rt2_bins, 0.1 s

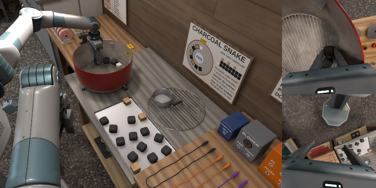R 380 -81 442, 0 0 -100, 0 100 0, 128. L 327 819 100, 0 0 -100, -49 87 0, 43. Base. Camera 578 -454 1034, 3 72 -70, 100 -1 3

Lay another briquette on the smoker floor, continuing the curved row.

0 128 128 128 128 128 128 0 128 128 128 129 129 128 147 128 128 128
